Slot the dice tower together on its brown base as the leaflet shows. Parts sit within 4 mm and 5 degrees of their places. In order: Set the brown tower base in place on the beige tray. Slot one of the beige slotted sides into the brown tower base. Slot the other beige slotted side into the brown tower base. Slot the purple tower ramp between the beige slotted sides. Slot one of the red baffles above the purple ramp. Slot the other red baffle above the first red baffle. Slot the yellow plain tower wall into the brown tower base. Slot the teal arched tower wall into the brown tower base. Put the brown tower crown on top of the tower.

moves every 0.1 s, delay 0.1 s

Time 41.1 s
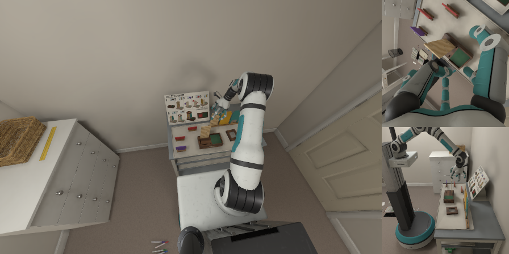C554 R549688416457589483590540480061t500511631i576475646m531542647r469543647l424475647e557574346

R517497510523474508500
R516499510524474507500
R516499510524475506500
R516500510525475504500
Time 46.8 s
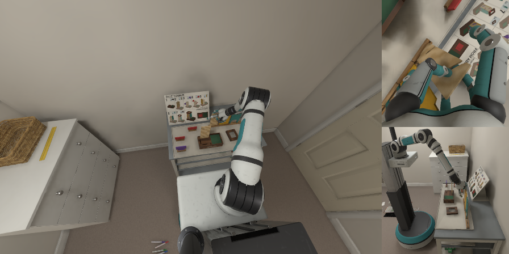C554 R554722434449580532506466594024t500510628i576475646m514521648r486521649l424475647e567593352

R500489499
R500484498m499491497r502491497
R500477498
R500473496
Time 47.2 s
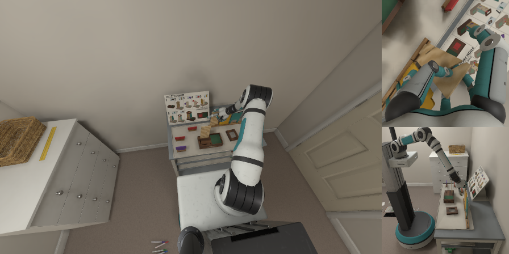C554 R554716434449580532506466594028t500512630i576475646m514523649r485523649l424475647e567590351

R501472489
R502474478
R503478465r503491496
R503482453501499500500
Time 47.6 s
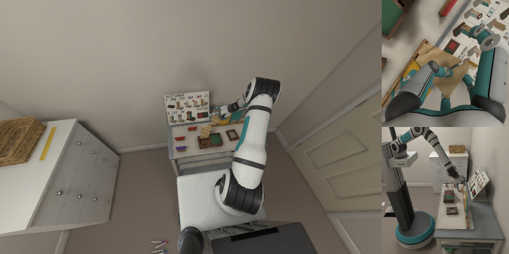C554 R555705427449580532506466594028t500512630i576475646m514523649r485523649l424475647e566578346

R501485445503499501500
R499486440504500501500
R495488438505500501500
R491490438505499501500
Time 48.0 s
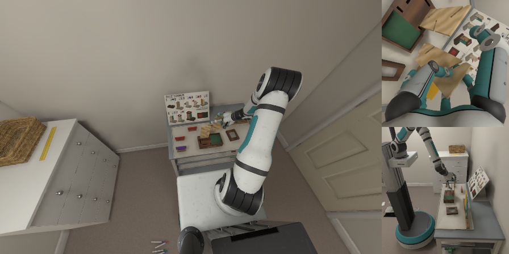C554 R555699404449578536506461592028t500512630i576475646m514523649r485523649l424475647e568563336

R486492439506499501500
R481494442506499501500
R474499449505500501500
R469505458504500501500
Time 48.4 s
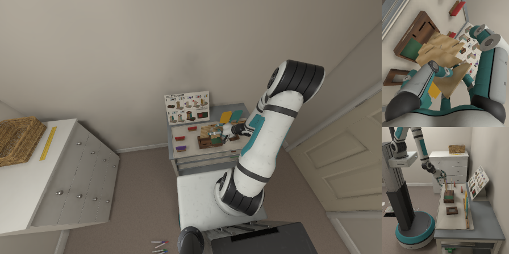C554 R548696378447573543506453588028t500512630i576475646m514523649r485523649l424475647e568553326

R468513474503499501500
R471518490502499501500
R478522502
R486523508
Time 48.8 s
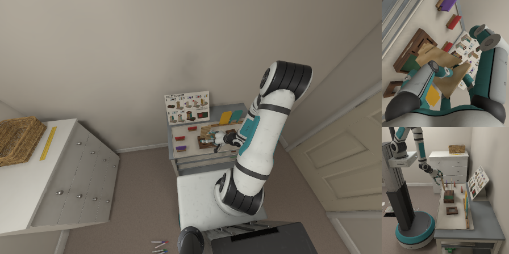C554 R535702370447571546507450586028t500512630i576475646m514523649r485523649l424475647e565555330

R494519506
R499512502
R501506500
R501503499
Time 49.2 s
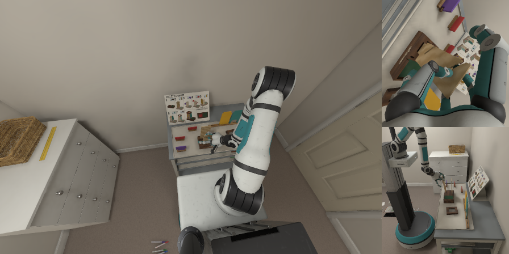C554 R532710372446571546507450586028t500512630i576475646m514523649r485523649l424475647e564563337

R500501499
hold
hold
hold
R501501500501500501500
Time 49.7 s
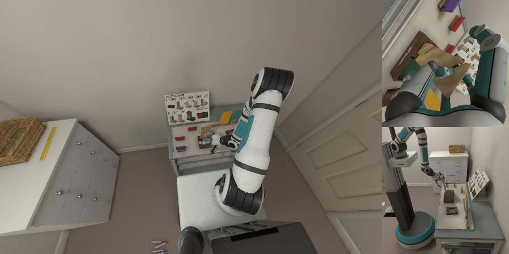C554 R532711372446571546507450586028t500512630i576475646m514523649r485523649l424475647e564564338

R502504500502499501500
R502506500502499502500
R501506501
R501504500501500501500
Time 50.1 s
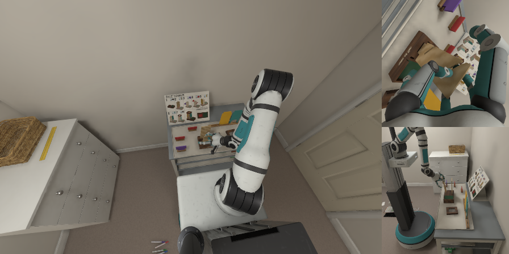C554 R533712373445569546507448585028t500512630i576475646m514523649r485523649l424475647e566567340

R501503499
hold
R500501498
R500501498
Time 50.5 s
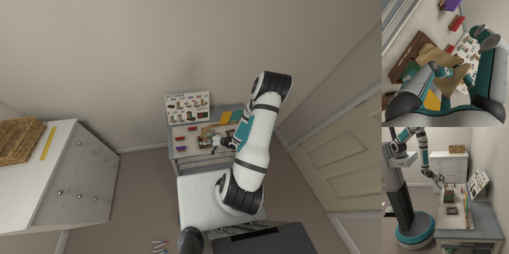C554 R533714373444568547507447585029t500512630i576475646m514523649r485523649l424475647e567569341

R500501497
R501501495
R501501493
R500499493
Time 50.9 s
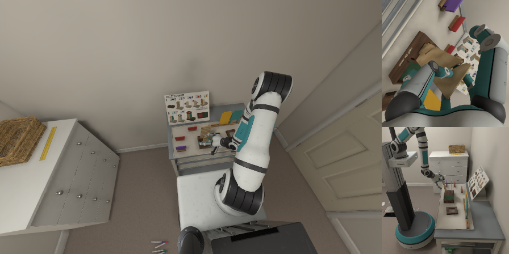C554 R533714372444568547507447585029t500513630i576475646m514523649r486523649l424475647e568570341

R500498495
R500499499498500500500
R500499503496500499500
R499498509494500499500
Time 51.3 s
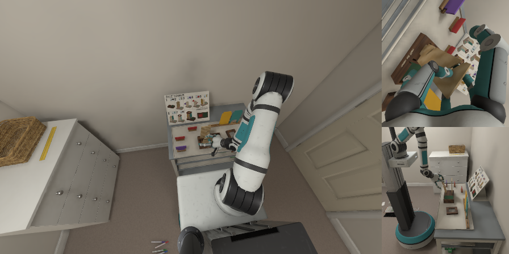C554 R533714370444568547507448585029t500512630i576475646m514523649r486524649l424475647e568569340

R498498513492500499500
R498498514491500498500
R498498514492500498500
R499498512494500499500
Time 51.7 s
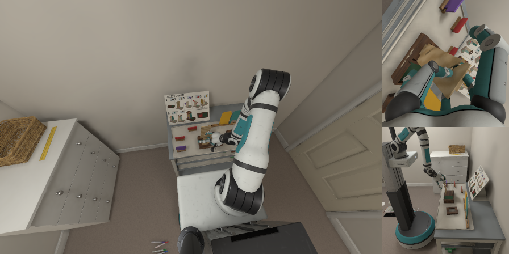C554 R532714375445574539506458590029t500512630i576475646m514523649r486523649l424475647e563566340

R499498509495499500500
R500498505497500500500
R500499501
hold
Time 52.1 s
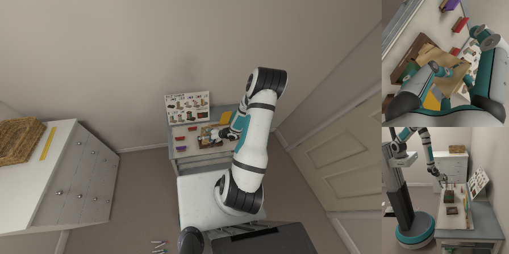C554 R532714380446577533506464593029t500512630i576475646m514523649r485523649l424475647e561565340

hold
R500501499
R500502499
R501505499
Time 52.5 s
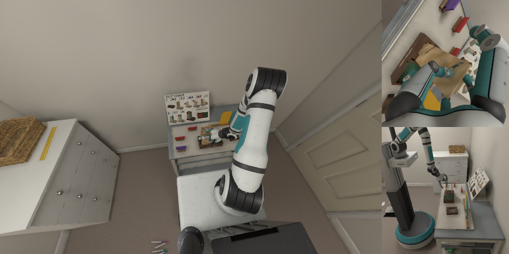C554 R532714380446577533506465593029t500512630i576475646m514523649r485523649l424475647e561565340

R501506499
R500505499
R500503499
hold
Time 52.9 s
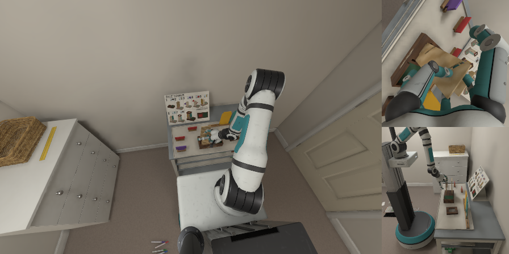C554 R532716380446577533506465593029t500512630i576475646m514523649r485523649l424475647e561568341

R501500499
hold
hold
Rt500498502m506509500r494509500
Rt500495506m506508500r494508500
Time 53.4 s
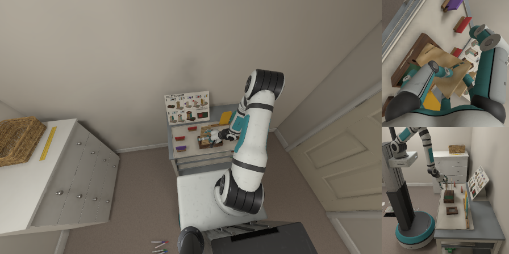C554 R532717380446577533506464593029t500513630i576475646m514523649r485523649l424475647e561568342

Rt500492508r495507499
Rt500495506m507509500r493509500
Rt500501498m507507499r493508499
R500499499t500505494m506506498r493508499
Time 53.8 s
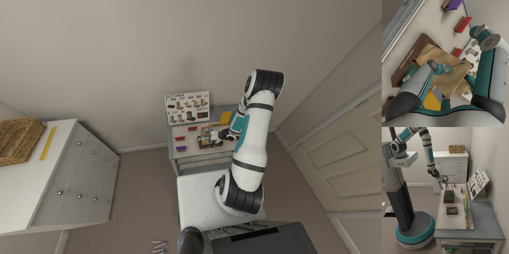C554 R532717380446577533506464593041t500506638i576475646m522533649r478533649l424475647e561568342

Rm506507498r493507498
Rm506507499r494506499
Rt500501499m505506499
hold
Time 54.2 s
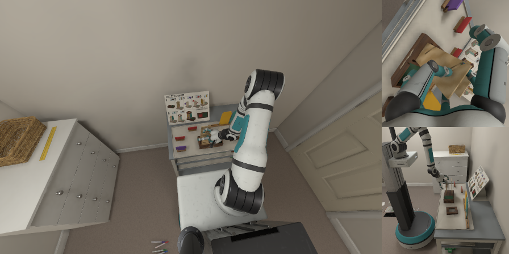C554 R532717380446577533506464593058t500511631i576475646m529541647r470541647l424475647e561568342

hold
R501498498
R502496498
R505492497
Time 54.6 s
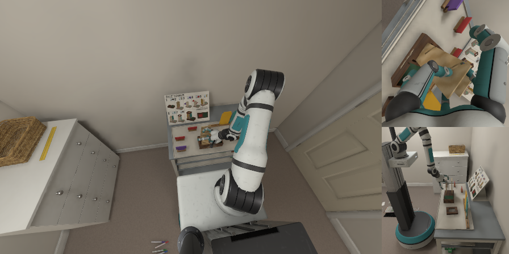C554 R532717379446577533506464593062t500511631i576475646m531543647r469542647l424475647e561568342

R508488497
R512481497
R515475499
R518472500
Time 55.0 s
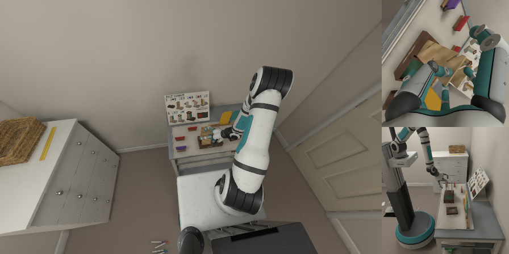C554 R536710379446577533506464593062t500511631i576475646m531543647r469542647l424475647e563563338

R517471501
R513471501498499500500
R507472501495497500500
R495476500491495500500
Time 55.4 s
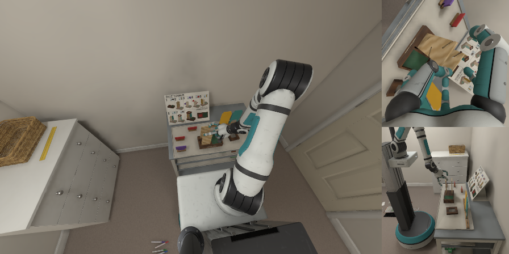C554 R542698379446578531505466594062t500511631i576475646m531543647r469542647l424475647e564554329

R482482499486494498500
R467489498482493495500
R455495496480492493500
R446502495479492489500
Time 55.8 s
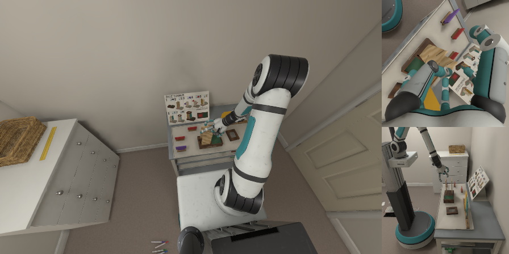C554 R532691379448585507495488599062t500511631i576475646m531543647r469542647l424475647e556549325

R442507494481493484500
R440512493485494480500
R440516493490495478500
R441522493496496477500
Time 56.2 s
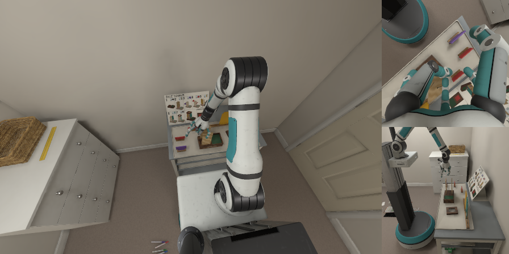C554 R508696375472594480485517597062t500511631i576475646m531543647r469542647l424475647e536552330

R443527492502497477500
R449534492508497479500
R457540493512498481500
R470544495514498486500
